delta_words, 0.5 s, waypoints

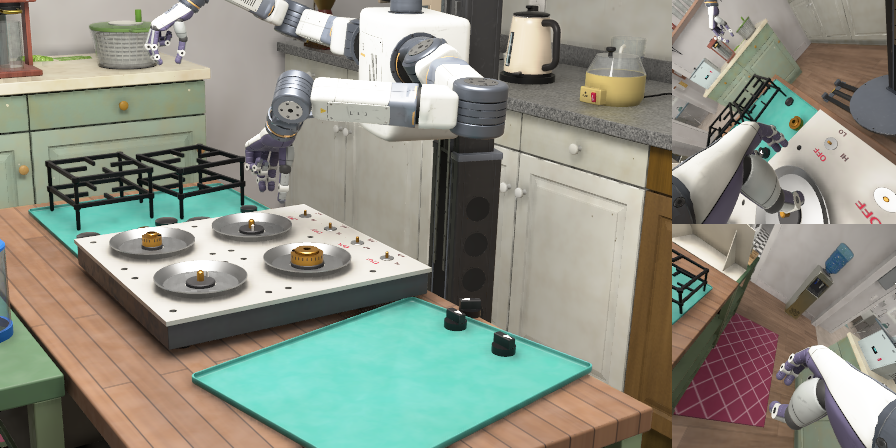R -414 360 2524, 0 100 1, -96 0 -28, 31, tips 15 24 124, 24 69 126, 6 69 125, -10 40 66, -21 39 60. L -110 505 1829, -7 100 -3, 39 0 -92, 67, tips 15 -5 124, 24 -87 125, 6 -88 126, -10 -40 66, -21 -39 60. Base. Camera 628, 0 30 95, 100 -1 0

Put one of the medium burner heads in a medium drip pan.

R right 0 open 1t500500500i500500500m500500500r500500500l500500500 L left 24 down 3 away 82 cw 33 tipright 2 open 1t500500500i500500500m500500500r500500500l500500500 B500500500
